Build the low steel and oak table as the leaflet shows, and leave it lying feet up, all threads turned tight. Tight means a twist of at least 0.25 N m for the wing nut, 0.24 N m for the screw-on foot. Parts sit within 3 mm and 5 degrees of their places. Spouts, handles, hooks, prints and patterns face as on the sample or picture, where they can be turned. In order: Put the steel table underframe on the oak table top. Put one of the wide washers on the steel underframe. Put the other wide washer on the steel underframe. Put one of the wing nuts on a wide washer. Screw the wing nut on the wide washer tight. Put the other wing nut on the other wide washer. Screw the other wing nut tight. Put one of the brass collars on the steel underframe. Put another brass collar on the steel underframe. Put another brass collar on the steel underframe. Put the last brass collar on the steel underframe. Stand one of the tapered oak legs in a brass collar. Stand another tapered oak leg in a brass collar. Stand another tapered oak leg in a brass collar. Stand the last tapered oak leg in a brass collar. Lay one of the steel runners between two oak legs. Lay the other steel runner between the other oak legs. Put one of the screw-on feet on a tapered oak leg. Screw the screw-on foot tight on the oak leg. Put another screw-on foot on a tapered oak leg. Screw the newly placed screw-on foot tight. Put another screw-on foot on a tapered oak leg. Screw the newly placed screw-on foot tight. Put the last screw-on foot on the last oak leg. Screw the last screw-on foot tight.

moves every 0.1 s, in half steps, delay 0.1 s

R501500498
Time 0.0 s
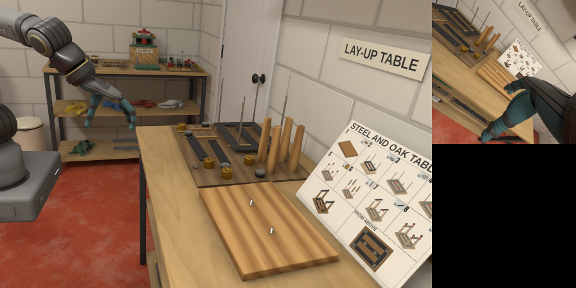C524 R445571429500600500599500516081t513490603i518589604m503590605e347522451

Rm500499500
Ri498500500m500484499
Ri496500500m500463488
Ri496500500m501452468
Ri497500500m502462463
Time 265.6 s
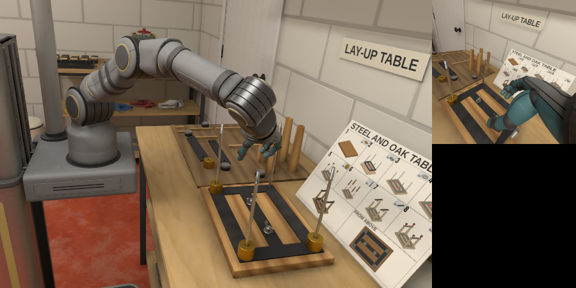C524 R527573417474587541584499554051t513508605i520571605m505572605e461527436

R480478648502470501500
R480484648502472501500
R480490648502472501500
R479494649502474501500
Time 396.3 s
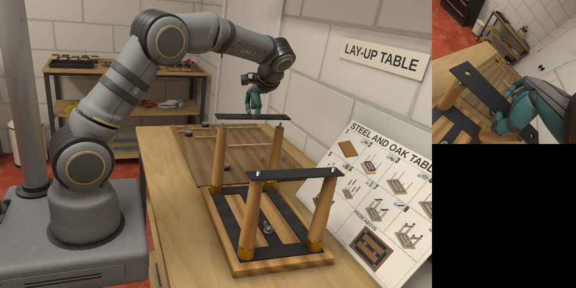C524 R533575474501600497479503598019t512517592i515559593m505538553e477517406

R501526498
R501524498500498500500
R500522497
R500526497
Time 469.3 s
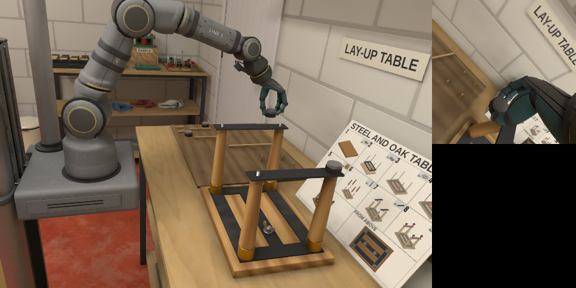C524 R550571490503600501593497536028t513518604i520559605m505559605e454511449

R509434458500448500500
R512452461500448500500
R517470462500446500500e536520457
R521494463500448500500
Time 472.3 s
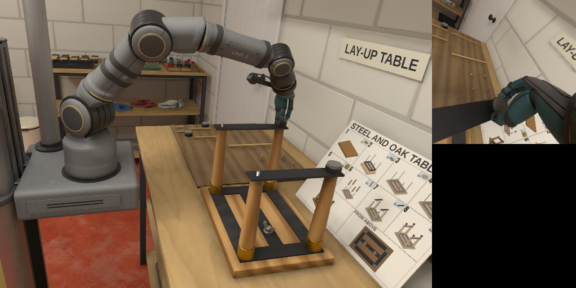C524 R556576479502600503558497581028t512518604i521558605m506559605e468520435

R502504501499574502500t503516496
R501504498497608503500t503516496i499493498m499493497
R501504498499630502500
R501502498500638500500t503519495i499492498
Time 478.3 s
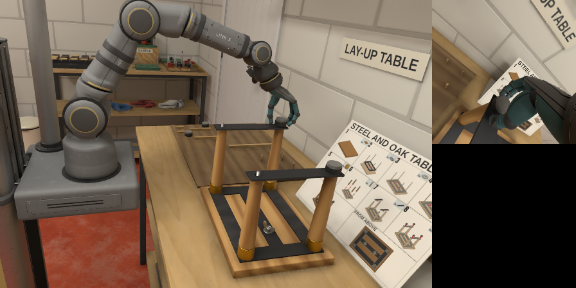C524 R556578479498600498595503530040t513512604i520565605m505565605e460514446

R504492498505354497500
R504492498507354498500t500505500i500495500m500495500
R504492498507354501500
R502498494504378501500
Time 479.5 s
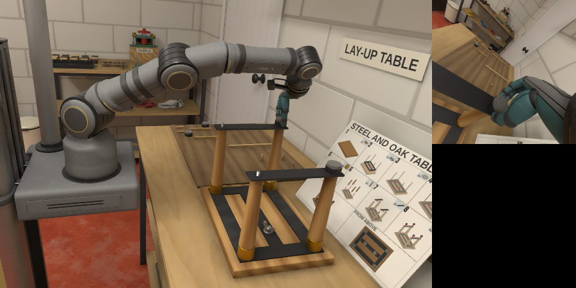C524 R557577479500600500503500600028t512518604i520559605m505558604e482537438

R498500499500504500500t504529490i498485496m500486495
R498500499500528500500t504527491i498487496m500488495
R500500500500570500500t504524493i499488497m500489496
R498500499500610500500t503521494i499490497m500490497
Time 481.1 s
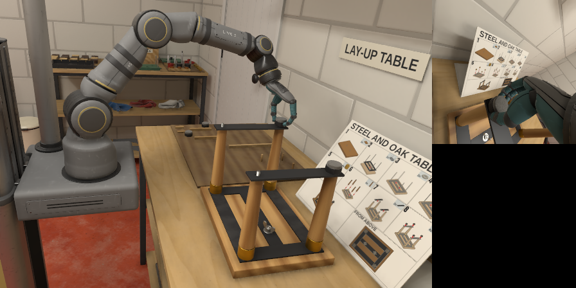C524 R556577479499600501561501421028t512517604i520558605m505558604e466523468

R502500501496588499500t501505500i500499500m500499500
R500500503497546500500t502500500i501501500m500501500
R499502502499508502500t502500500i500502500m500501500
R500500500500478500500t502499500i500503500m500502500
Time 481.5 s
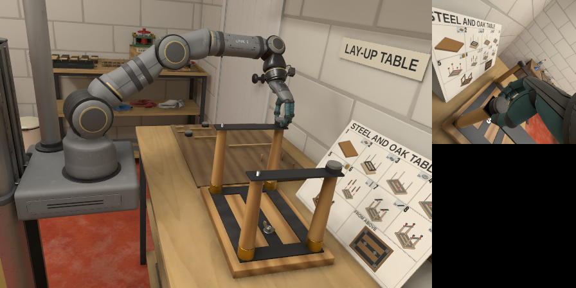C524 R556577479500600500529500404032t511516604i521560605m505560605e474534473

R500500500500436500500t502499500i500503500m500502500
R500500500500400500500t501496500i500505500m500505500
R498500499500374500500m500505500
R498500499500360500500
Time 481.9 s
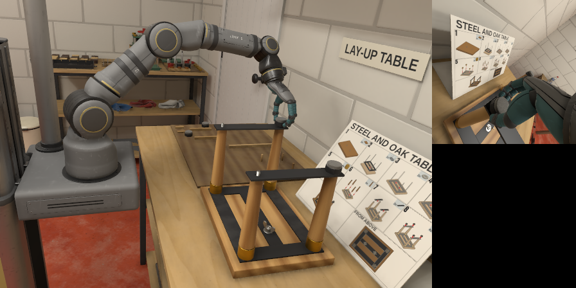C524 R557577479499600500566500425039t513513604i521564605m505564605e465522468

R497500500501356498500t500499500
R497500500501356498500t500501500
R498498499501358498500t500501500
R501498498501360498500e506492409
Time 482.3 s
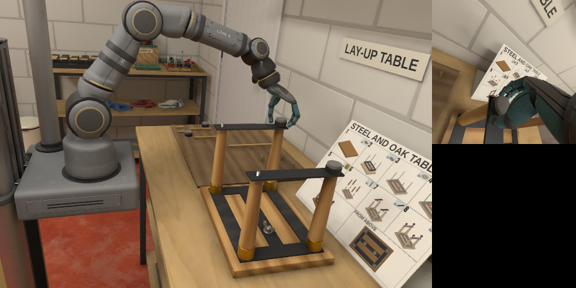C524 R556578479498600500600502493040t513512604i521565605m505566605e458514455

R503496497501360498500
R505494497503358497500
R504492498505356497500
R506492500507354498500t500503500i499497500m500497500
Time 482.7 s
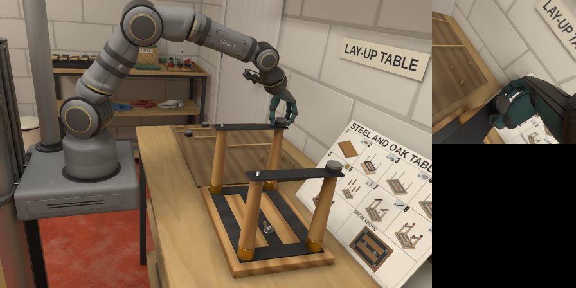C524 R556578479499600497578503563040t513513604i521565605m505566605e464517442

R504492498507352501500t500505500i499495500m500495500
R504494495507360501500t500505500
R502500494504400501500t500501500i500495500m500495500
R501502493503452500500t499503500i500499500m500499500
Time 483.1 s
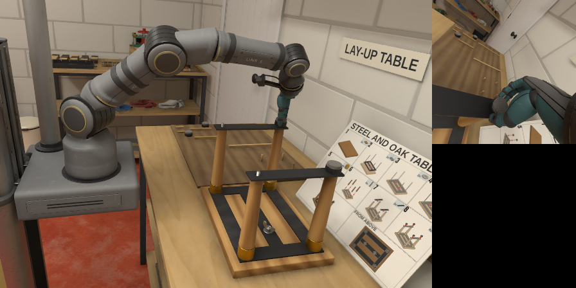C524 R557576479501600499515501599033t514515605i520560605m505561605e479532437

R500502497502522501500t500513497i500496499m500495498
R498502499502582501500t502525493i499490497m500491496
R498502499502622501500t503531489i498485496m500487495
R497502500500642500500
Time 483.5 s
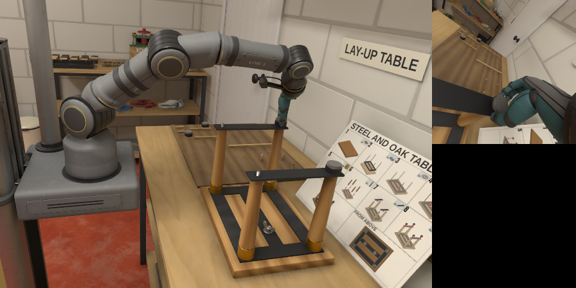C524 R557577479500600499539501592028t512518604i520559605m505558604e473525436

R497502500500646500500t505531489i498484496m500487496
R497502500500646500500t505529490i499485496
R498502499501644498500t506526491i499486496m500488496
R499500502501644498500t506522493i499489497m499490497
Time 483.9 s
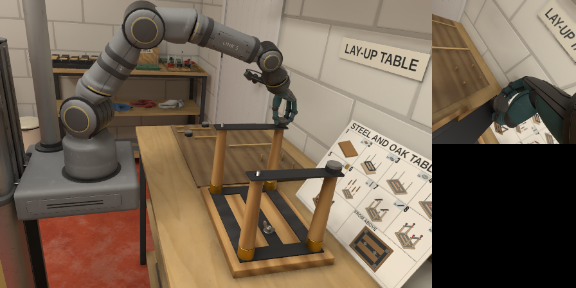C524 R556577479498600499593502538027t511519604i521559605m506559604e460514446

R499500502501646496500t505517496i498491498m499493498
R500500503500648497500t505514497i498492499m499494499
R502500501498652496500t504512498i498493499
R503500503497652497500i499491498
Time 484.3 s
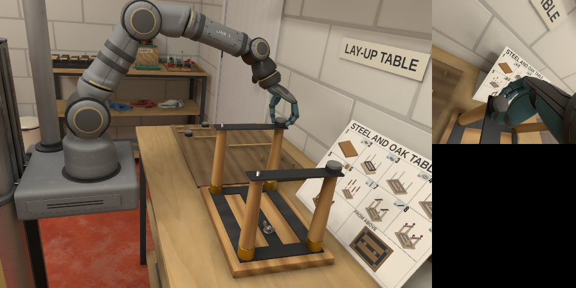C524 R556577479498600501592502462028t513518604i520560605m505559605e459516460

R503500503495648496500t503514497
R503500503495642496500t503516496
R500500503497614497500t502509498i499497499m500498499
R500500503497572500500t501501500i500501500m500501500
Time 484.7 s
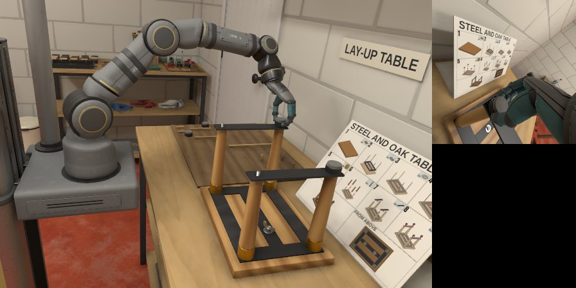C524 R556577479500600501541501409029t511517605i520558605m504558605e471529471

R500500503497528500500t502500500i500502500m500501500
R500500500499498502500t502499500i500502500m500501500
R502500501500462500500t502498500i500503500m500502500
R503500500500422500500t502497500i500503500m500503500
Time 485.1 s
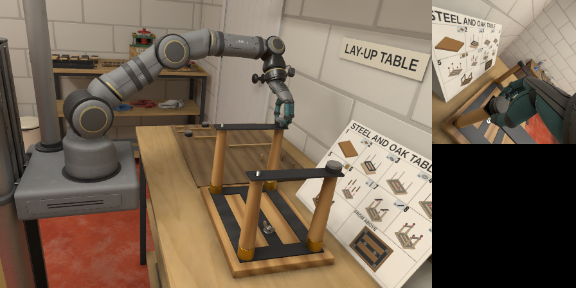C524 R556577479500600500534500406033t512515605i520561605m504560605e473532472

R500500500500388500500t501496500i500504500m500506500
R497500500500366500500t500497500m501505500
R496500499500358500500t500499500
R497500500501356498500i500501500
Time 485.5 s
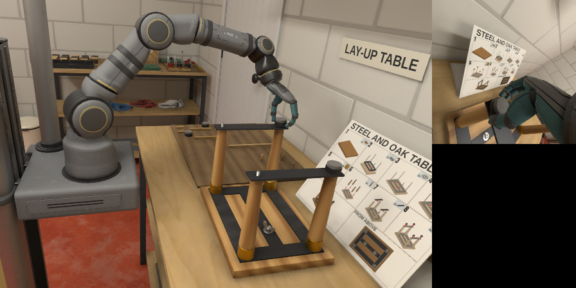C524 R557577479499600500584501445041t513512605i520565605m505566605e461518464

R497500500501356498500
R498498499501358498500
R503498497501360498500e516500406
R505496497503360497500
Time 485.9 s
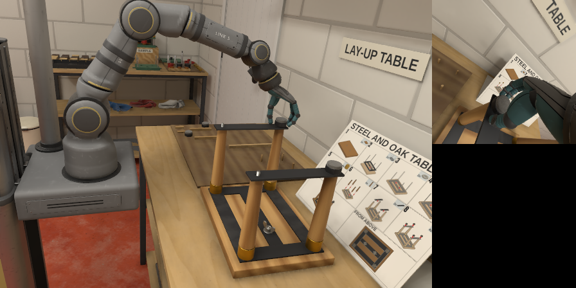C524 R556578479498600499598502519041t513512605i520565605m505566605e458513451

R505494497504358498500
R504492498507354498500
R504492498507354498500t500506500i500495500m500495500
R504494498506352500500
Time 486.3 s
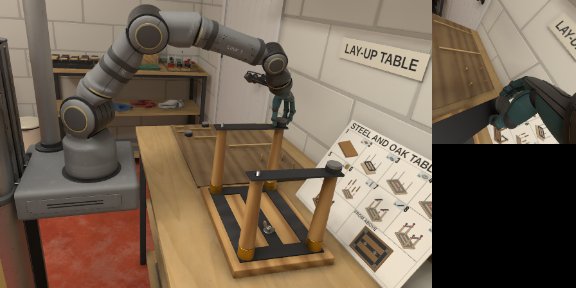C524 R556577480499600498557502582039t513513605i520565605m505565605e469521438

R503496497506374500500
R502500494504414501500t499500500i500496500m500495500
Rt499507499i500498500m500498500
Rt500518496i499494499m500494498
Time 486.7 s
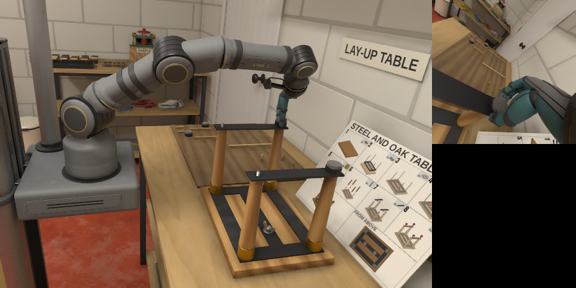C524 R557577479501600500506500600031t513516605i520560605m505559605e481535438

Rt502529491i499488497m500489496
R498502499t503530489i498485496m499487495
Rt503530489i498483495m499485494
Rt503527491m499486495
R497500500500504500500t503525492i499485496m500488496
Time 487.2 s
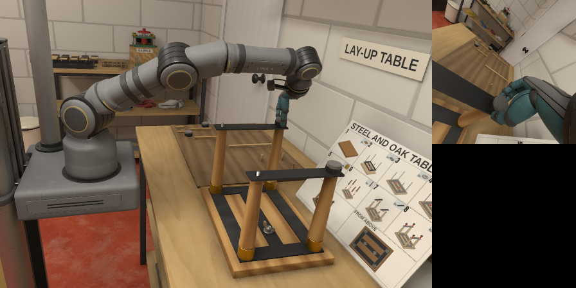C524 R557577479500600500503500600027t513519604i519560605m504558605e482536438

R499500502500524500500t503522493i499488497m501490497
R499500502500566500500t503519495i500490498m501492498
R499502502500606500500t503515496i499492498m500494498
R497502500500634500500t503513497i499493499m500495499
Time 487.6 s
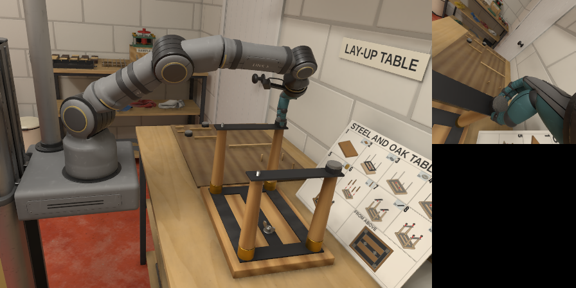C524 R557577479500600500529500596028t512518605i520559605m505558605e476528436

R498504499500646500500t503512498i499495499m500496499
R497504497500648500500t503514498i499494499
R497502497501646498500t504517496i499492498m500494498
R497502500501644498500t504518496m500493498
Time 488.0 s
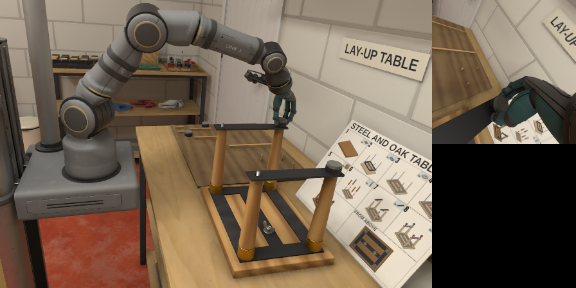C524 R556577479498600499588502548028t512519605i520560605m505559605e461515445

R499502502503644497500t505516496i499491498
R502502501501646496500t505517495i499489497m500491497
R502500501498650496500t505518495
R502500501497652497500t504519495i499488497m499490497
